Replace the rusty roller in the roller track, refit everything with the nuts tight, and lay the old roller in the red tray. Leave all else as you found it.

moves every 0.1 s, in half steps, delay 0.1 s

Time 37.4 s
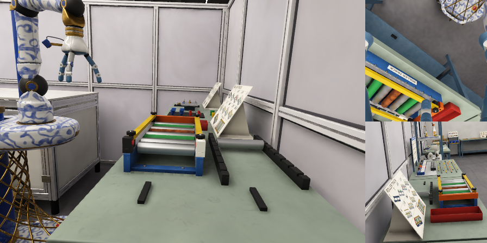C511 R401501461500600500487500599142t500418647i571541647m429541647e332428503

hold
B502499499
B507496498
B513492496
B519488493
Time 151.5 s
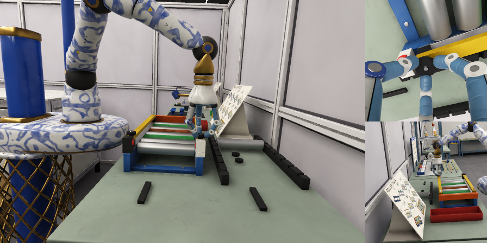C511 R516539418500600500573500569023t500480645i517510646m484509646e442443416

R500500500500382500500
R500500500500384500500
R500500500498384499500e493528469
R500500500499384497500
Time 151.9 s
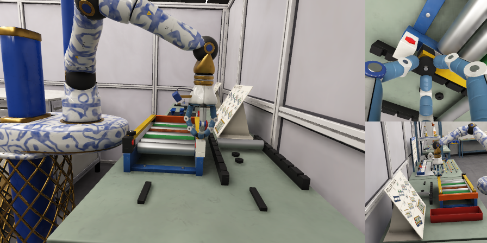C511 R516539418499600500492500600023t500480645i517510646m484509646e440449409

R501500498501384498500
R500500500500382500500e495534474
R500500500498392499500
R500500500498434499500
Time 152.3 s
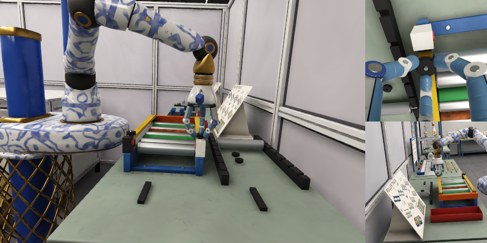C511 R516539418500600500418499557023t500481645i517510646m483509646e439456403

R500500500500476500500i484488490
Rt500511495i487490492m515491492
Rt500508497i489491494m512493494
Rt500506498i492494496m509494496
R501498498t500502499i497498499m503498499
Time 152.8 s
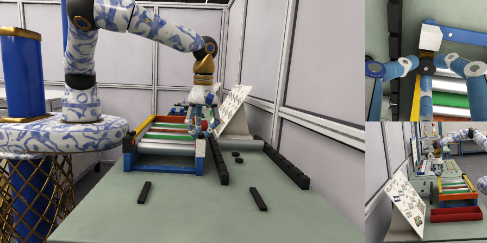C511 R516539418500600500408500540023t500480646i518510646m483509646e439457402

R503496499500502500500t500500499i500501500m500501500
R502496501t500499500i501501500m500501500
R500494500500510500500t500498500i501500500m499500500
R500496500500552500500t500497500i501500499m498500499
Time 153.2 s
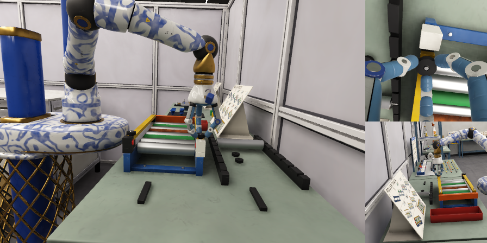C511 R516539418500600500409500541027t500479646i519512646m482511647e439457402

R500498500500596500500t500495500i504502499m495502499e502478516
R500498500500614500500i504502500m494503499
R500500500502616501500t500496501i504502501m495503500
R499500502502616501500m498501501
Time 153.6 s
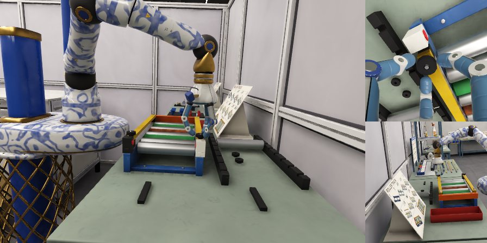C511 R516538418500600500458500591036t500474646i522513646m477513646e439453405

R500498500502616501500e505474526
R500498500500618500500i501501500
R500500500500616500500
R500500500502616501500e508478529
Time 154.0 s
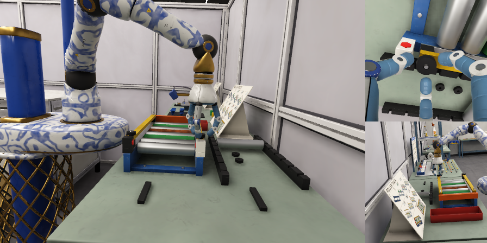C511 R516538418500600500544500590039t500473647i524514646m476514647e440446412

R500498500502616501500
R500498500502618501500
R500498500500616500500e508482529
R500500500500614500500
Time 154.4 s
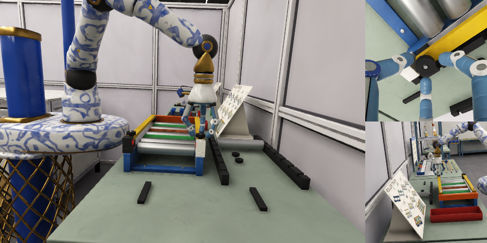C511 R516538418500600500598500521039t500473647i524514646m476514647e442441419

R498500499502616501500
R500500500502618501500
R500498500500616500500
R500498500500616500500e508488527
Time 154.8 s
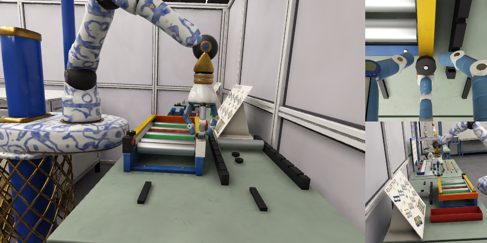C511 R516538418500600500578500438039t500473647i524514646m476514647e444437426

R500500500500618500500
R501500498500616500500
R500498500500614500500
R499498502500614500500e508494523
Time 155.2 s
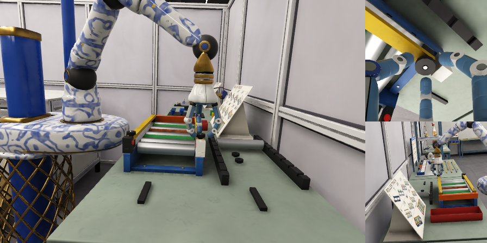C511 R516538418500600500500500400039t500473647i524514646m476514647e447435433

R498500499500616500500
R498502499502618501500
R499504502502616501500
R500504500500618500500
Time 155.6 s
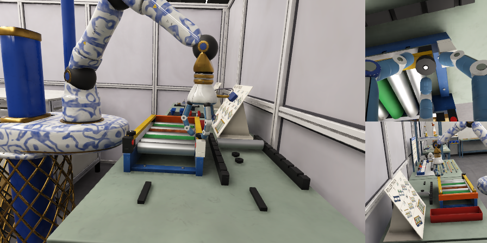C511 R516538418500600500422500437039t500473647i524514646m476514647e449434438

R501502498500608500500
R500502500500566500500e504500510
hold
hold
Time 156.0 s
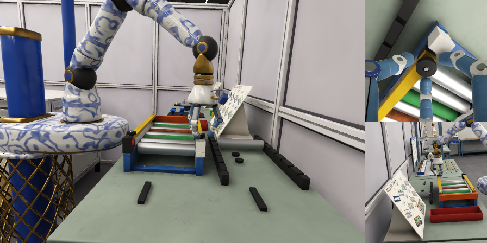C511 R516539418500600500400500496039t500473647i524514646m476514647e451434443

hold
Rt500503500i498499500m503499500
Rt500505500i496498500m505498500
R500500500500498500500t500505500m505497500
Rt500505500i496498500m504497500
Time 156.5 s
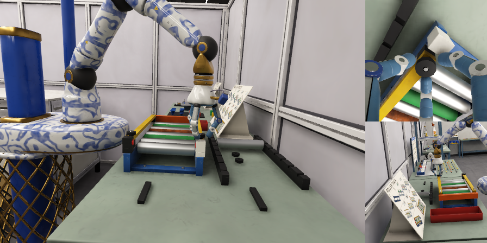C511 R516539418500600500400500495034t500476647i522513646m479512647e451434443

R500498500500498500500t500503500i496498500
R500498500500488500500t500503499i496498499m505497498
R500500500500448500500t500507496i491495495m511494494
R500500500500406500500t500505497i495497497m509495496
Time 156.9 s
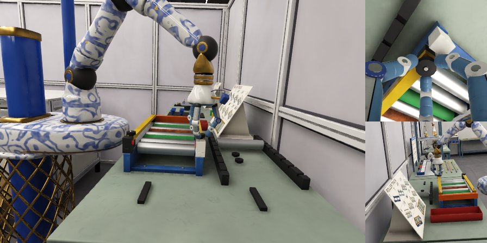C511 R516538418500600500401500485026t500479646i518511646m481510647e451434442

R501500498498388499500t500505498i495496497
R501498498498384499500t500507497i492494496m512495494e487504469
R500498500500384500500t500509496i490492494m515494492
R501498498500382500500t500511495i487491493m517493491
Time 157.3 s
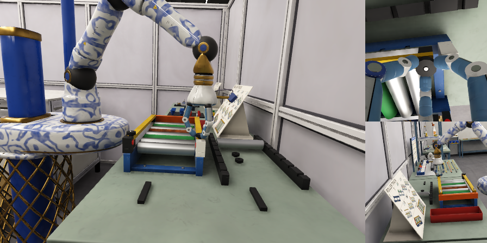C511 R516539418500600499446499416024t500480646i517511645m482509646e449434438

R501498498500384500500t500513494i486490492m518492490
R502498501500384500500i485490492m519491490
R502498501501382498500e487508467
R500498500501382498500t500513494
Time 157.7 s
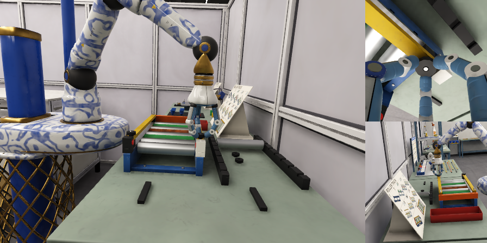C511 R516539418500600500531500405023t500480645i516510645m483509646e447436432

R500498500500384500500
R500498500498384499500e489516468
R500498500500384500500
R500498500500384500500
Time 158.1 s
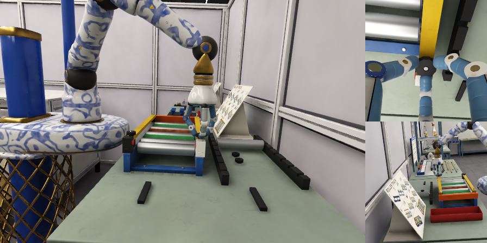C511 R516539418500600500594500465023t500480645i517510645m483509646e444438425

R500498500500384500500
R500498500500384500500e489520463
R500498500498384499500
R500498500499382497500
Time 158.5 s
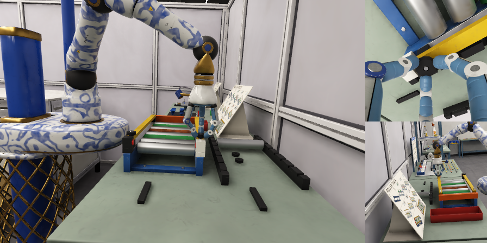C511 R516539418500600500586500551023t500480645i517510645m483509646e442442417

R500498500500384500500e490526466
R501498498500384500500
R499498497498384499500
R498498499498384499500e492528471
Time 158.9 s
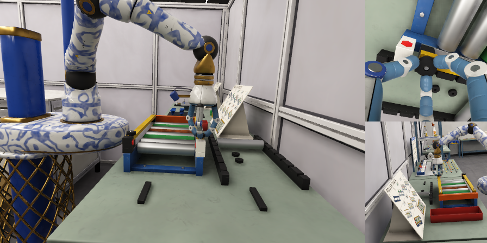C511 R516539418500600500514500599023t500481645i517510645m483510646e440448410

R498498499498384499500
R499498497500384500500i485489491m517491490
R499498497500384500500e495532474
R499498497498392499500t500511495i486489492m517491491
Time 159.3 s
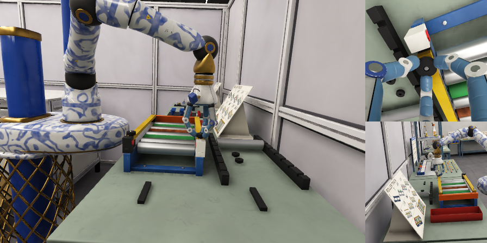C511 R516539418499600500431499573023t500481645i517511645m483510646e439454404

R499498497498434499500
R501498498500478500500
hold
hold
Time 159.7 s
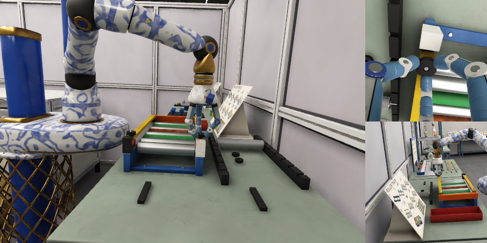C511 R516539418499600500408499539023t500481645i516511645m483510646e439458401

Rt500508496i490492494m514493493
R501496498t500503499i497497498m505498498
R501494498500504500500t500499500i501500500m499500500
R499492497500512500500t500499500i501500500m499501500
R499494497500550500500t500498500i501500500m499501500e499486508
R500498500500590500500t500497500i502501500m499500499
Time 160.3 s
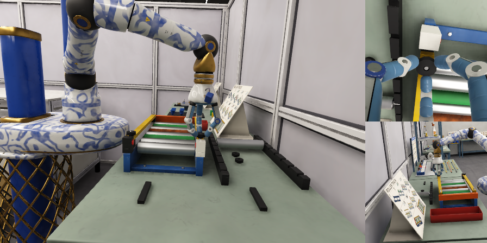C511 R516538417500600500412500548027t500480646i518511645m480512647e438457402

R500500500500606500500t500496500i503502500m498501499
R499498502502610501500m497501499e504474523
R499498502502612501500t500497500i503501500m497502500
R500500500502610501500t500497501i503501501
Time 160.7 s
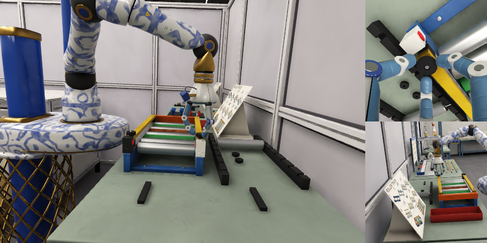C511 R516538417500600500474500597033t500476646i520513645m478513646e439451406

R499500502500610500500i503501501e507476526
R500498500500610500500t500498501
R500498500502608501500
R500498500502610501500t500499500
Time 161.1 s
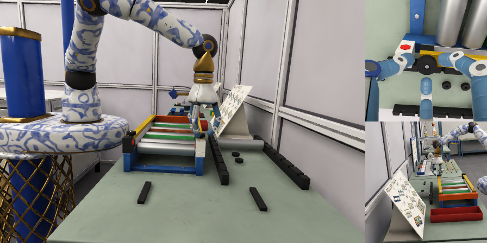C511 R516538417500600500555500583038t500473647i523514646m477514646e440446412

R500500500502610501500m499500501e508480527
R500500500500610500500
R500498500500610500500i501500500
R499498502502610501500e508486527
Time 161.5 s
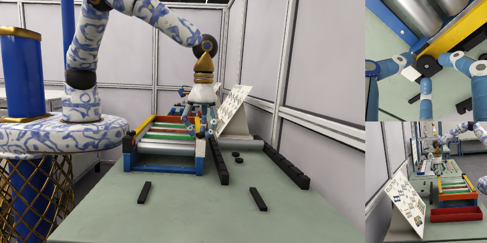C511 R516538417500600500599500514039t500472647i523514646m476514647e442441419

R500502500502610501500
R501504498500610500500
R499504502500610500500
R499502502500602500500e508492523
